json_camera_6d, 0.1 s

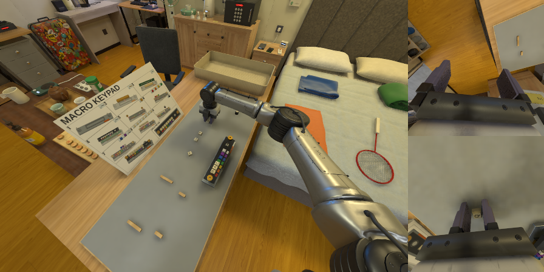R 29 -91 739, 0 58 81, 88 39 -28, 25. L -449 225 127, 0 58 81, 87 -40 29, 94. Base. Head -30 54. Camera 571, 0 -58 -81
{"right": {"position": [0.029, -0.091, 0.739], "rotation": [0.477, -0.714, 0.512, 0.879, 0.388, -0.277], "gripper": 0.025}, "left": {"position": [-0.449, 0.225, 0.127], "rotation": [-0.496, -0.704, 0.507, 0.868, -0.403, 0.290], "gripper": 0.094}, "base": [0.000, 0.000, 0.000], "head": [-0.518, 0.947]}

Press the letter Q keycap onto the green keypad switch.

{"right": {"position": [0.029, -0.091, 0.739], "rotation": [0.477, -0.714, 0.512, 0.879, 0.388, -0.278], "gripper": 0.002}, "left": {"position": [-0.449, 0.225, 0.127], "rotation": [-0.496, -0.704, 0.507, 0.868, -0.403, 0.290], "gripper": 0.094}, "base": [0.000, 0.000, 0.000], "head": [-0.516, 0.947]}
